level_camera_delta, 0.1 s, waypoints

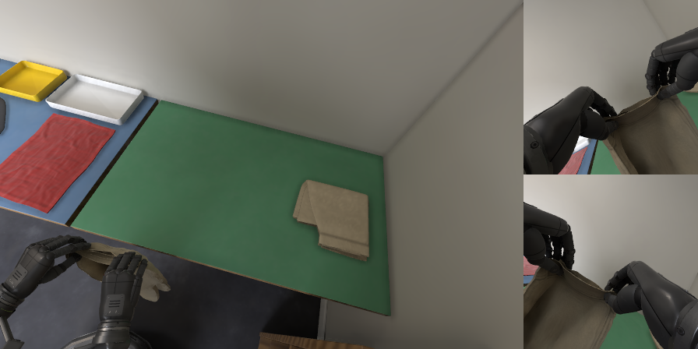R -268 657 140, -13 63 76, 5 -77 64, 0, tips 16 43 122, 21 57 125, 3 54 125, -12 51 122, -27 53 109. L -380 656 168, 46 63 63, -24 77 -59, 1, tips 15 -38 124, 20 -56 126, 4 -54 125, -12 -48 122, -28 -50 109. Base. Camera 885, 9 84 54, 99 -11 0

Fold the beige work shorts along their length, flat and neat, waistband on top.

R499557516498500500501t502517492i499490496m501496497r500500500l500500500 L499557516498500501499t502478491i500515494m500505498r500500500l500500500 B500500500
